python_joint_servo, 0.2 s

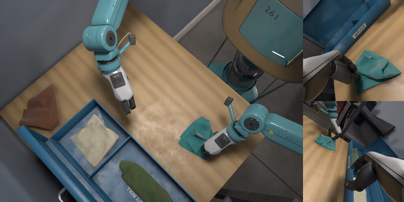R joints 69 43 -67 76 97 -59 -43, 557 -204 1002, 2 5 -100, 42 90 5, 42, tips 15 18 124, 21 76 125, 4 76 125. L joints 64 32 -96 105 23 -69 83, 457 92 878, -2 0 -100, -99 11 2, 0, tips 16 -37 125, 22 -53 126, 4 -52 125. Torso joints 390. Base. Camera 682 18 1773, -22 -20 -96, -69 72 1
right.servo_j([1.204, 0.753, -1.177, 1.331, 1.698, -1.022, -0.747])
right.gripper.move(0.042)
right.move_thumb(0.015, 0.018, 0.124)
right.move_index(0.021, 0.076, 0.125)
right.move_middle(0.004, 0.076, 0.125)
left.servo_j([1.124, 0.555, -1.673, 1.831, 0.398, -1.197, 1.449])
left.gripper.move(0.000)
left.move_thumb(0.016, -0.037, 0.125)
left.move_index(0.022, -0.053, 0.126)
left.move_middle(0.004, -0.052, 0.125)
torso.move(0.390)
base.move(0.000, 0.000, 0.000)

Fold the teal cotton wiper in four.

right.gripper.move(0.043)
left.servo_j([1.141, 0.558, -1.660, 1.854, 0.420, -1.221, 1.439])
left.move_thumb(0.017, -0.055, 0.118)
left.move_index(0.020, -0.042, 0.121)
left.move_middle(0.004, -0.047, 0.122)
